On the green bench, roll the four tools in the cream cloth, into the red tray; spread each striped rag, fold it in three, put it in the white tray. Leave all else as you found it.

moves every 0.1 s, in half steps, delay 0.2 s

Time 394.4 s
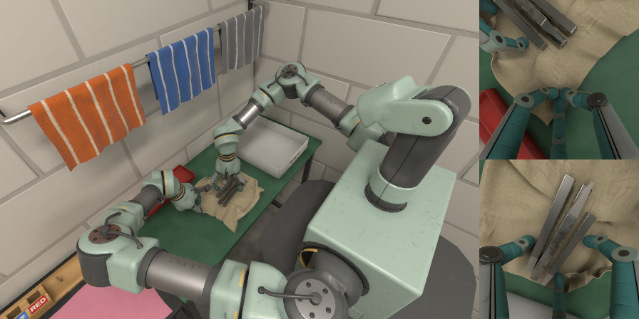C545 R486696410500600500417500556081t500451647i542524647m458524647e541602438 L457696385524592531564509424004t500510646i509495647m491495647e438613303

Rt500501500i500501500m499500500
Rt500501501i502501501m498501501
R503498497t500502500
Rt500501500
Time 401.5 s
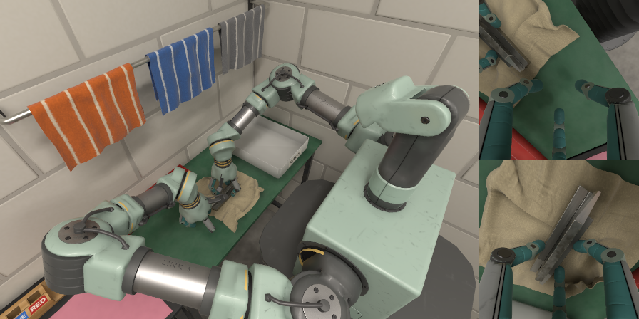C545 R483695402500600501419500559049t500467647i528517647m473516646e536601434 L467684361511598514567503426056t500536647i531482647m469482647e438595294

Rm509488497
Rt500521492i490488495
R502500501m509488496
R502502501t500515493i496491496m503491496
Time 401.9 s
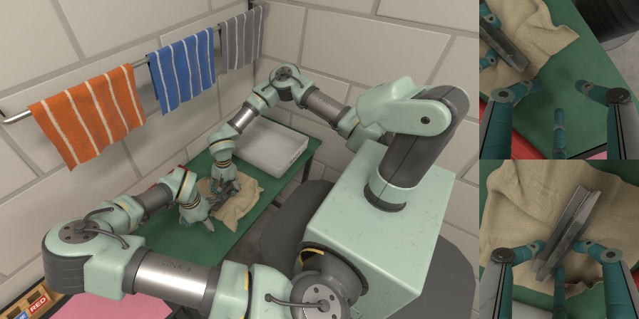C545 R483695402500600501419500559048t500467647i527516647m473516647e536601434 L467684361511598514567503426056t500536647i531482647m469482647e438595294

Ri497491496m502491496
Rt500514494i498491497m501491497
Ri499492498m500491498
Rt500513495i500492498m500492498
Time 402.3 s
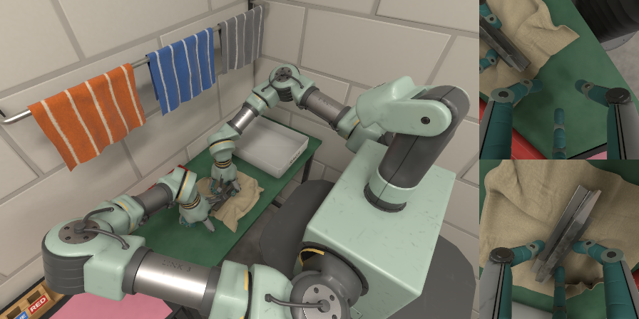C545 R483696403500600501419500559048t500467646i527516646m473517646e536602434 L467684361511598514567503426056t500536647i531482647m469482647e438595294

Ri501492498m499492498
Rt500509496i504494499m495494499
Rt500508497i505495500m494495500
Rt500508497i506496500m493495500
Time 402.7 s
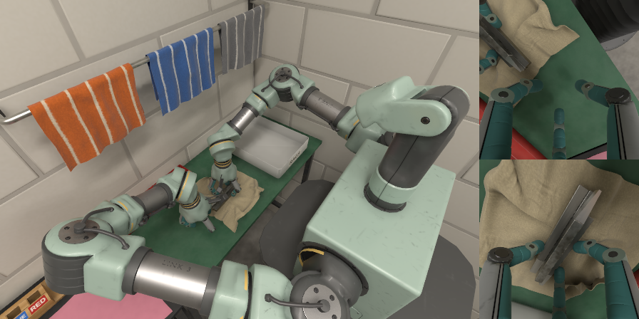C545 R483696403500600501419500559049t500466646i527516645m473516645e536602434 L467684361511598514567503426056t500536647i531482647m469482647e438595294

Rt500507497i507496500m493496500
Rt500507498i507497501m494497501
Rt500506498i506498501m495498501
Rt500505499m496498501
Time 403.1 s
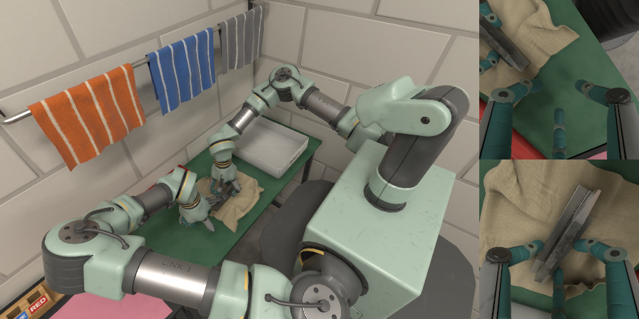C545 R483696403500600501419500559055t500465645i532516645m468516645e536602434 L467684361511598514567503426056t500536647i531482647m469482647e438595294

Ri503499501m497499501
Rt500504499i502500500
Rt500503499m498499500
Ri501500500m499500500
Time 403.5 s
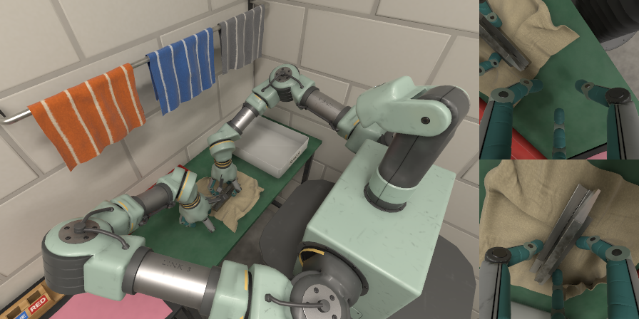C545 R483696403500600501419500559060t500465645i536516647m464517647e536602434 L467684361511598514567503426056t500536647i531482647m469482647e438595294

Rt500502500i500501500
R503494499t500500501i497501500m502501500 L507496499498498499500t500498499i498501499m503501499
R503484499t500499501i497501500m503501500 L512496498497496501500t500493498i492505498m509505497
R503472499i497501500m504501500 L519496497495492502500t500498499i498501499m503501499
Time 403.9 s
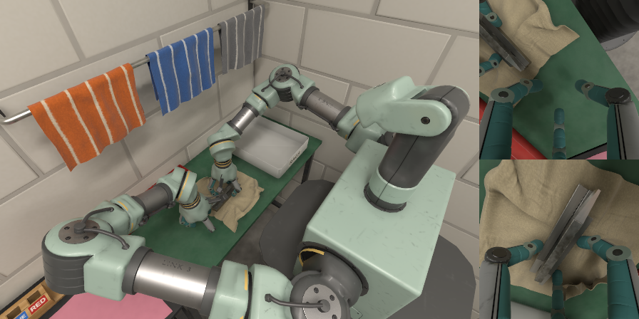C545 R483696403500600501419500559061t500464646i536517647m464517647e536602434 L467684361511598514567503426056t500536647i531482647m469482647e438595294

R503462499m502501500 L527496498494490504500t500493499i492505498m508505498
R503456499t500499500 L534496497492486503500t500502501i502499501m497498501
R503454499 L542496498490486502500
R506458500t500503500i496498500m504498500 L545498497490484502500e514490545
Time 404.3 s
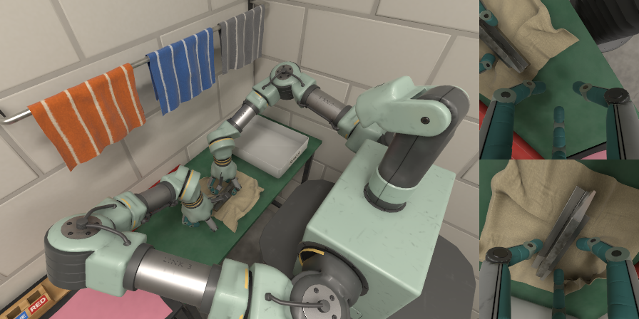C545 R483691402500600501419500559059t500464646i533519647m467519647e537598434 L470683361509599511570502429042t500530645i525485645m476486645e439593297

R510466507500494500500t500504500 L548500499488484502500
R522474514500490500500t500502500m504498499 L548502499488484503500
R534478523500488500500t500510497i487493496m514492495 L549504501488484503500
R544482529500488500500t500503499i497498499m504498499 L548506505488484502500
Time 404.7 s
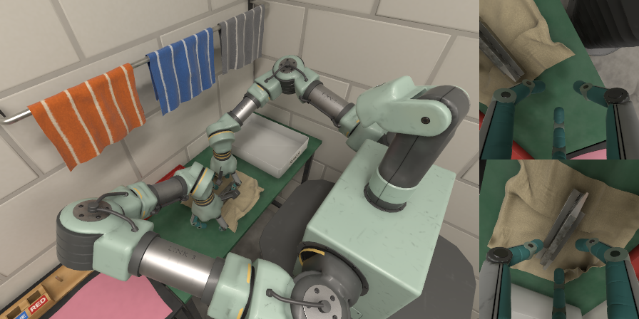C545 R484685403500600501418500557053t500466646i530517647m470517647e539594435 L477683360507600506577499436050t500533646i528484646m472484646e442592305

R551486534498488499500t500500501i501501501m499501501 L544508510488484502500
R555486534497486501500t500497502i502501502m497502502 L538508512490486502500
R555488530497484503500t500503500i495497499m504498499 L534510517493490501500
R557488524496480505500t500502500i498499500m502499500 L530512517496494500500
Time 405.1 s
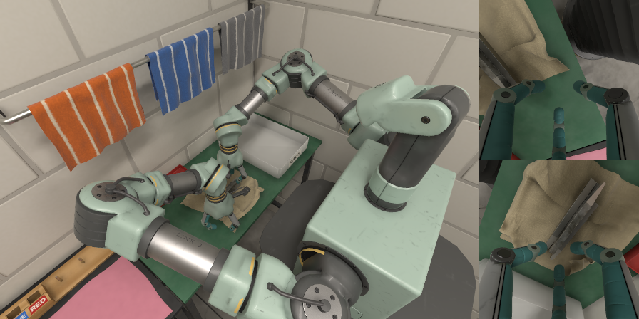C545 R491682408500600500414500551045t500469646i526515646m474515646e547591440 L485685361505600499582496444050t500533646i528484646m472484646e445592314

R561490521493478506500t500507498i492496497m508495497 L528516521
R558490516492478508500t500499500i503502501m497501501 L526520520
R549494512490478509500 L524520521
R533494505492482508500t500497501 L521520517
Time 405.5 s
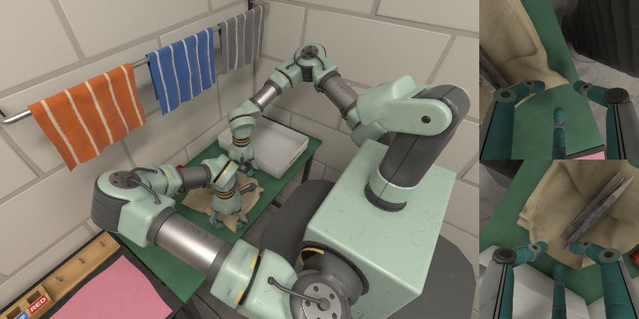C545 R500681413497600497409499541036t500473646i522513645m479513645e560590446 L490688364505600497584494447050t500533646i528484646m472484646e447595321

R516496503 L515516515
R507496499497494501500 L511512509
hold
hold
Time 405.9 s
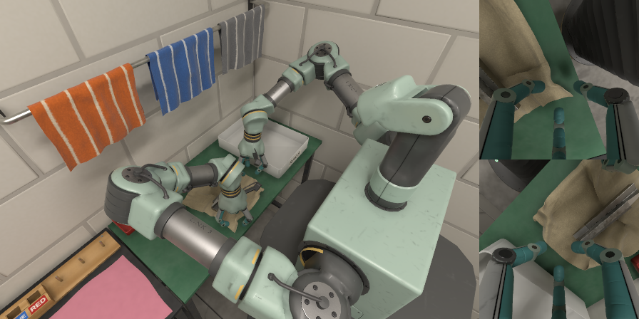C545 R506680414493599492405496532044t500470646i526515646m474515646e566591448 L493691368505600497584494447050t500533646i528484646m472484646e449598325

hold
hold
L503498499
L502500501
L504502502
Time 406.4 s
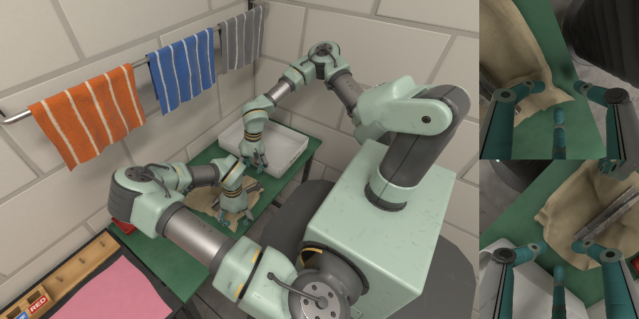C545 R506680414494599491405497531044t500470646i526515646m474515646e566591448 L494692368505600497584494447050t500533646i528484646m472484646e449598326

L505504504
L507506505501500503500
L505508504
L504510502
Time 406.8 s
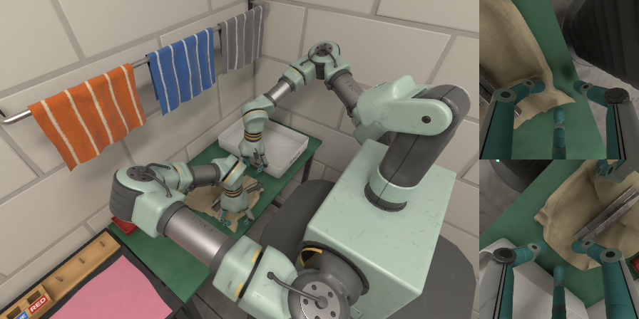C545 R506680414494599491405497531044t500470646i526515646m474515646e566591448 L494693369505600497584494447050t500533646i528484646m472484646e450599327

L502512501
L501512498
L501510498
L501508498
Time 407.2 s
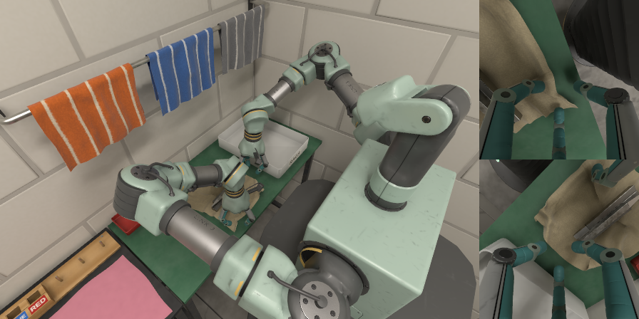C545 R506680414494599491405497531044t500470646i526515646m474515646e566591448 L495695370504600497584495447050t500533646i528484646m472484646e451601328

L501504498
hold
L502498496m500500501
hold
Li501500501
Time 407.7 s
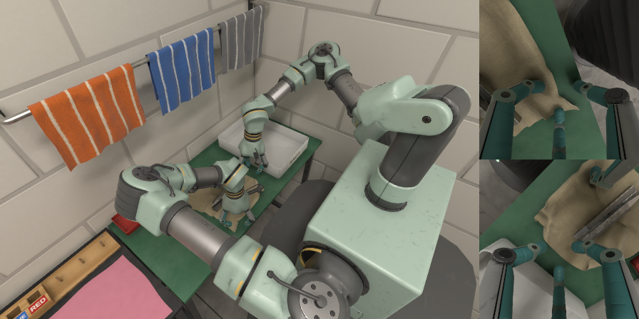C545 R506680414494599491405497531044t500470646i526515646m474515646e566591448 L495696370503600497585496447050t500533646i528484646m472484647e451602328

hold
Lm499500500
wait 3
L500502496
hold
Li501500500
L502504496
Lt500499500i499501500m501500500
L499502497t500495499i493504499m506503499
Lt500499500i499500500m501500500
Lt500492498i490505497m510506497
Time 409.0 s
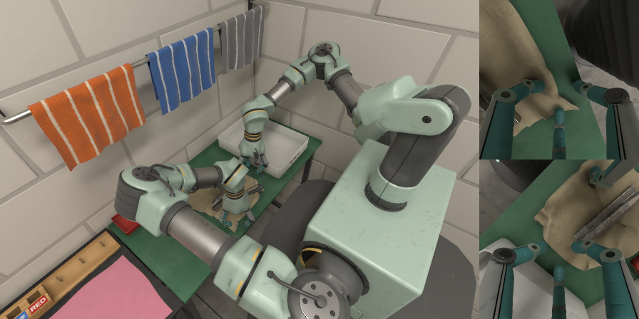C545 R506680414494599491405497531044t500470646i526515646m474515646e566591448 L495696370503600497584496447047t500532646i527484646m473484646e451602328

L499502497t500498501i499500501m501501501
Lt500496499i494503499m505503499
L499502497t500502501i503499502m497498502
hold
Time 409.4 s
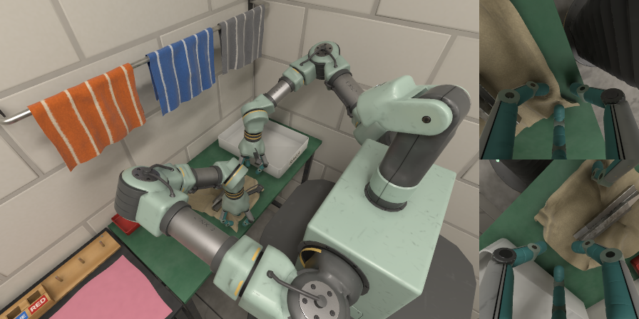C545 R506680414494599491405497531044t500470646i526515646m474515646e566591448 L494696370504600497584496447035t500527646i521487645m478488645e451602328

L499502497t500501500i501499501m499499501
Lt500496499i496502499m504502499
Lt500497500i500500501m500500501
L499502497t500495499i495503499m505502499
L499502497t500502501i502499502m498498502
Lt500498500i498501500m502501500
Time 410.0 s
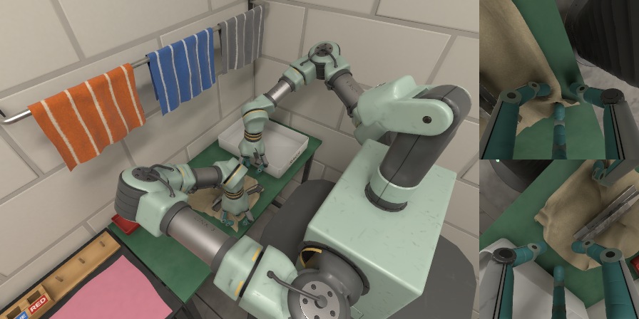C545 R506680414494599491405497531044t500470646i526515646m474515646e566591448 L494696370504600497585496447032t500525646i520488645m480489645e450602328

L500502496t500502501i502498502m497498502
Lt500498499i498501500m501500500
Lt500501501i502498502m498498502
L497504497t500497500i498501500m502501500
Lt500501501i502499502m498498502
Lt500497499i497501500m502501500
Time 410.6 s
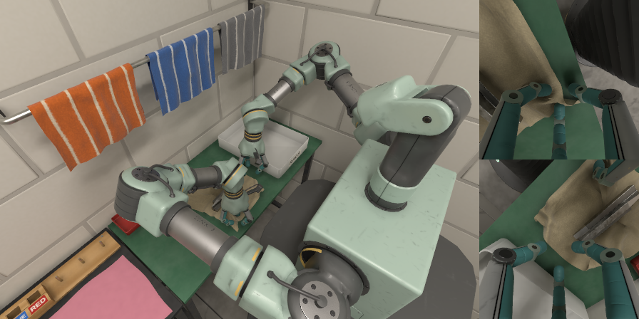C545 R506680414494599491405497531044t500470646i526515646m474515646e566591448 L494696371503600497585496447028t500524646i519490645m482490645e450602328

Lt500491497i489505496m510505496
Lt500499500i500499501m499498501
L500502496t500496499i495502499m504502499
L500500496t500503502i504498503m496497503
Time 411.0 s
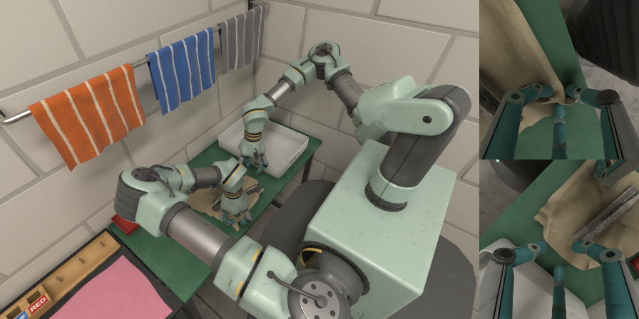C545 R506680414494599491405497531044t500470646i526515646m474515646e566591448 L493697371504600497585496447017t500518645i513492644m487493643e450602328

Lt500498499i499501500m501500500
L500502496t500501501i504498502m495497502
Lt500501501m496498502
L499504497t500498500i498501500m502501500
Lt500501500i503499502m497498502
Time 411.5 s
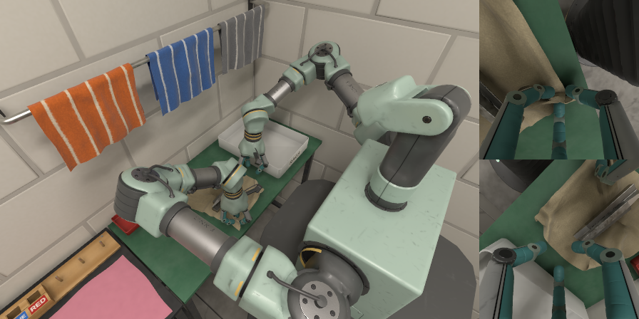C545 R506680414494599491405497531044t500470646i526515646m474515646e566591448 L493697371504600497584496447019t500520646i514492644m486492644e450602328

Lt500494498i495503499m504502499
L500502496t500490496i489506495m510505495
Lt500483492i481511489m518510489
L500502496t500481489i477513483m522512484
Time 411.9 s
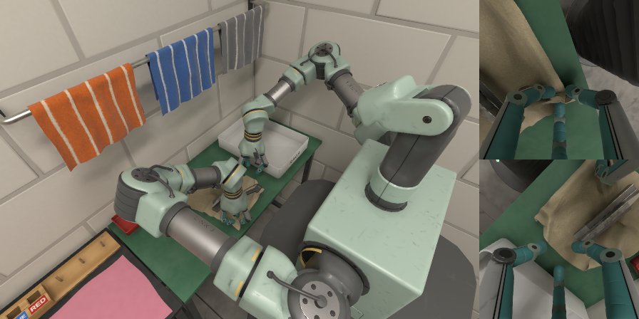C545 R506680414494599491405497531044t500470646i526515646m474515646e566591448 L493697371504600497584496447007t500513644i509494643m491495642e450602328

Lt500486492i481511487m519510488
L499500497t500489494i484509489m516508490
L499502497t500490495i485508490m515507491
Lt500491496i486507492m514507492
Lt500492496i487506492m513506493
Lt500493497i489506494m512505494
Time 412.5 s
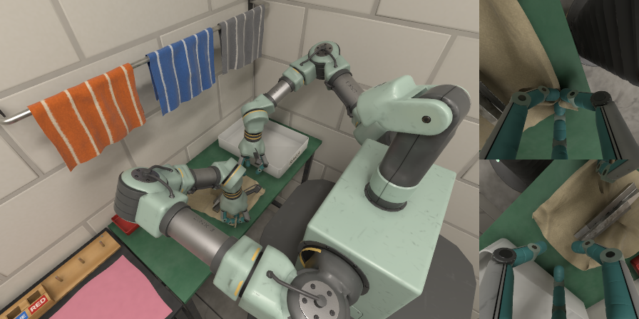C545 R506680414494599491405497531044t500470646i526515646m474515646e566591448 L493697371504600497584495447002t500510643i508496642m492497642e450602328

L500504496i490505495m510505495
Lt500490495i486507491m514507491
L500502496i485508491m515507491
L499502497t500484491i479511485m521511485
Lt500478485i472515475m529515476
L497502497t500477484i471516474m529516474
L497504497
hold
L497502497
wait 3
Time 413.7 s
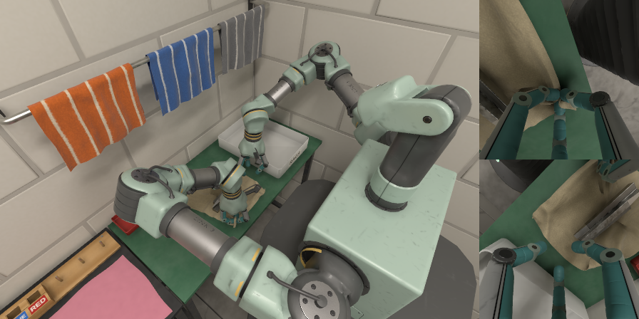C545 R506680414494599491405497531044t500470646i526515646m474515646e566591448 L492697371504600497584495447001t500509643i508497642m492497642e450602328

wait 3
R505498493500502500500 L500502496503502499500
R508500490503504499500 L500498496505506498500
R515500485503506497500 L499496493508512497500
R519502480503508497500 L499492493510516498500
R523504475504510495500 L499488493512520498500
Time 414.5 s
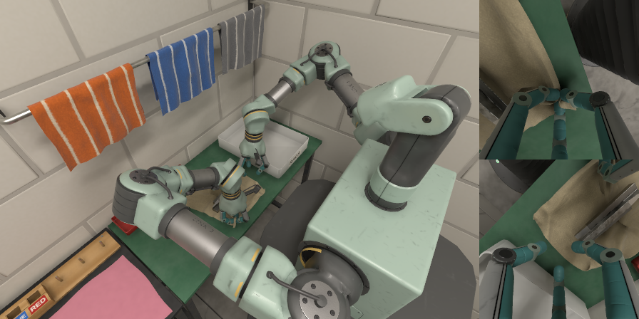C545 R507680413494600492406497533044t500470646i526515646m474515646e566591448 L492697371505600499583496444001t500509643i507497642m492497642e449602326

R526506474504512495500 L500484494514520497500
R526508470503514493500 L501486492515522495500
R525510467503516493500 L499490491515522495500
R523512462503518493500 L499492491514524497500
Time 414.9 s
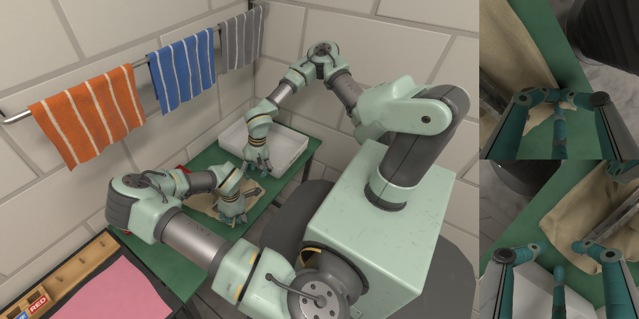C545 R511682409496600495408499539044t500470646i526515646m474515646e565591448 L492695370507600506576499434001t500509643i507497642m492497642e447601322

R521514461503518493500 L499494493514524497500
R516516461501518492500 L500496494514524497500
R512516466501518492500 L500496494512524497500
R505518472501516492500 L501498492512524497500
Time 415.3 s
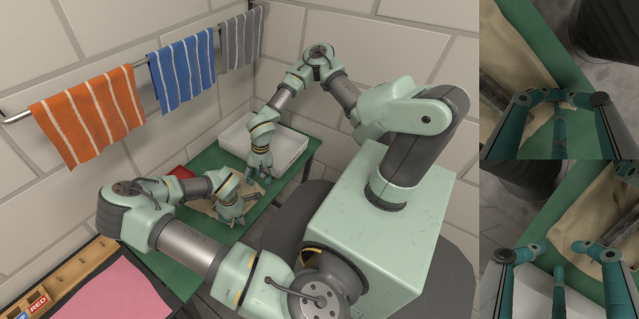C545 R515684403501600496413502549044t500470646i526515646m474515646e561592447 L492694370510599513565504425001t500509643i507497642m492497642e445601317

R500522478502512494500 L499498491512524497500
R496524483502508496500 L500498494512524497500
R495526487 L500498496512522498500
R496522490 L500498496510518498500
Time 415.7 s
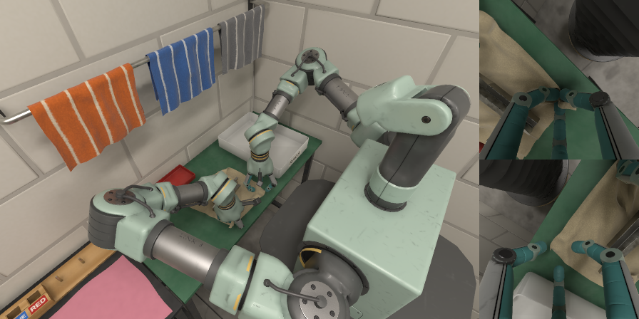C545 R515689399504600497417505556044t500470646i526515646m474515646e556595445 L492694369515597519553509415001t500509643i507497642m492497642e443602313

R497518492 L500498496507512499500
hold
hold
L503496497500502500500
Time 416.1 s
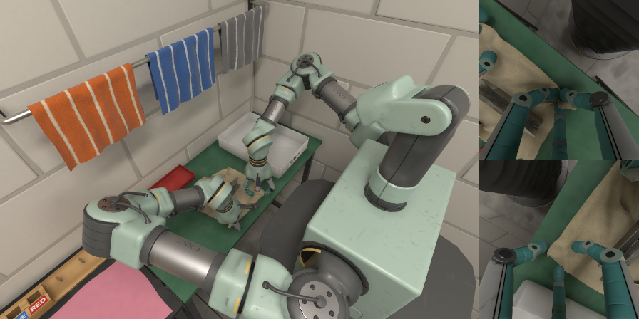C545 R514692398505600497418505556044t500470646i526515646m474515646e553598444 L492694369517596522547512412001t500509643i507497642m492497642e441602310

hold
hold
hold
Rt500499500i501500500m499501500
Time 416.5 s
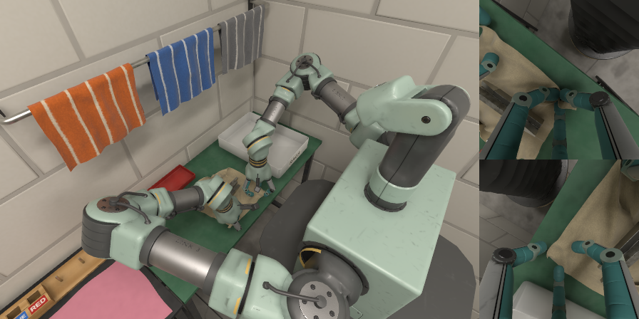C545 R514692398504600497418505556044t500470646i526515646m474515646e553598444 L492694369517596522546511412001t500509643i507497642m492497642e441602310

R503500497
R505502493
R508504490
R509504489
R508506490
R506508492
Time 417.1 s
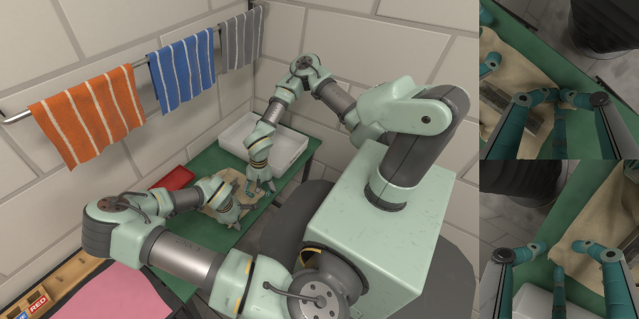C545 R515693397505600497418505556046t500469646i527515646m473515646e553599444 L492694369517596522546511412001t500509643i507497642m492497642e441602310

R504510495
R502512496
R502512496
R501510498
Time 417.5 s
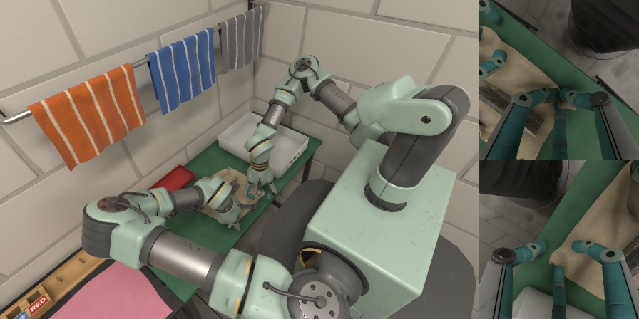C545 R516695396504600497418505556046t500469646i527515646m473516646e552601444 L492694369517596522546511412001t500509643i507497642m492497642e441602311

hold
hold
R503500499t500499500i501501500
Rm499501501
R503502499i501501501
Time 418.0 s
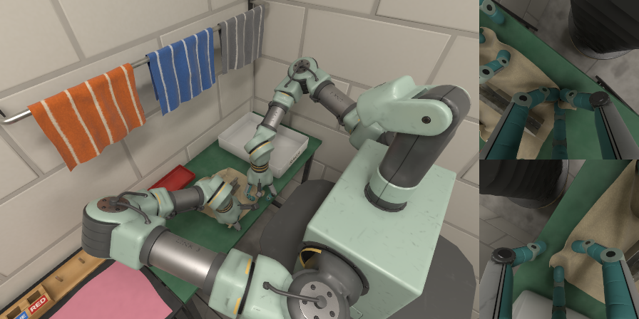C545 R515696396504600497418505556046t500469646i527515646m473515646e552602444 L492694369517596522546511412001t500509643i507497642m492497642e441602311

hold
Ri501502501
R503504499
Ri500501501
R503502499t500502500i497499500m502499500
R501502498t500506499i492496498m508496498
Rt500501500i498499500m502499500
R501502498t500508498i490495497m510495497
R501502498t500501500i501501501m499501501
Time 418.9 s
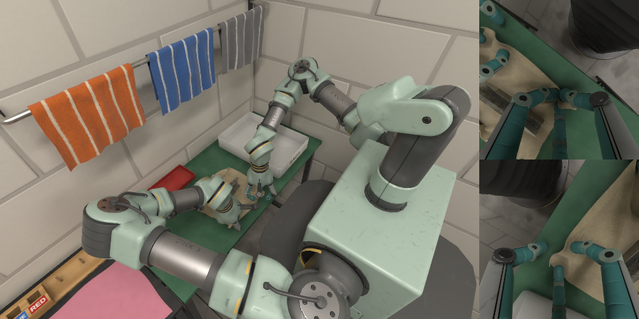C545 R515696396504600497418505556037t500472646i522512645m478513645e552602444 L492694369517596522546511412001t500509643i507497642m492497642e441602311

R499502497t500504499i495498499m504498499
Rt500498501i502501502m497502502
R501502498t500498501i503502502m496502502
R501502498t500499500i501501501m499501501
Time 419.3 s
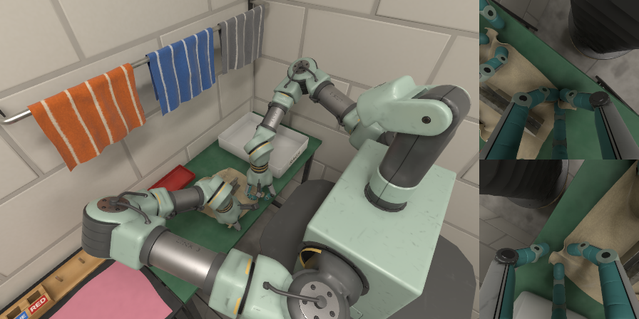C545 R515697396504600497418505556030t500475645i519511645m480511645e551602444 L492694369517596522546511412001t500509643i507497642m492497642e441602311

Rt500505499i496498499m505498499
Rt500501500i501500501m499501501
R498502499t500507498i492496497m508496497
Rt500500501i503502502m497502502
R501502498t500504499i495498499m504498499
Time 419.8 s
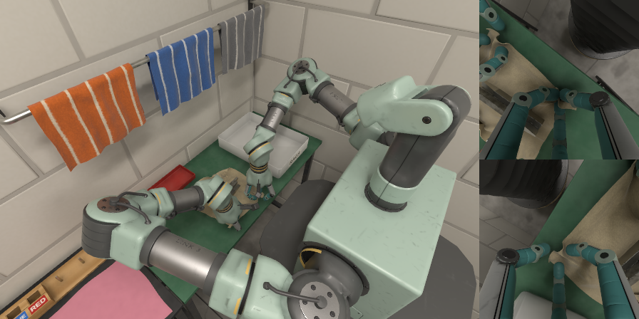C545 R515697396504600497418505556027t500476645i518510645m482510644e551602444 L492694369517596522546511412001t500509643i507497642m492497642e441602311

R501502498t500499502i504503503m496502503
Rt500502499i498499500m502499500
Rt500508497i491495496m509495497
R499502497t500502500i500500501m500501501
Rt500506498i493497497m506497498
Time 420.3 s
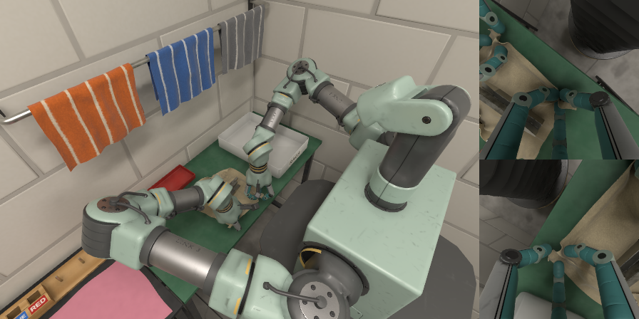C545 R514697396504600497418505556021t500479645i515508644m485508644e551602444 L492694369517596522546511412001t500509643i507497642m492497642e441602311

R501500498t500496502i503503503m496502503
R503502499t500502499i498499500m502499500 L502498496
R503502499t500503499i495498499m504498499
Rt500503500i498499500m502499500
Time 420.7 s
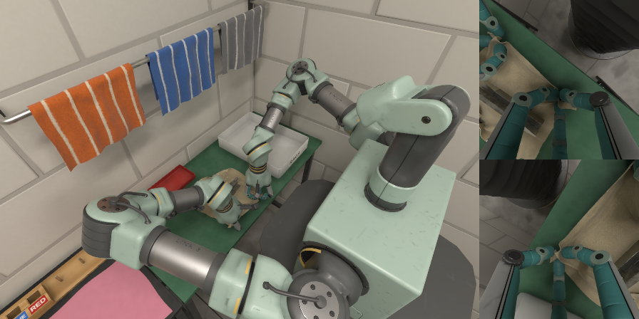C545 R514697396504600497418505556013t500482645i512506643m489506643e551602444 L492694369517596522546511412001t500509643i507497642m492497642e441602311

Rt500500501i500501501m499501501
R503502499t500501500i498500500m501500500
Rt500500501i499501501m500501501
R501502498t500503499i495498499m504498499
Rt500504498i494498498m505498498
R500504500t500509496i488494494m511494494
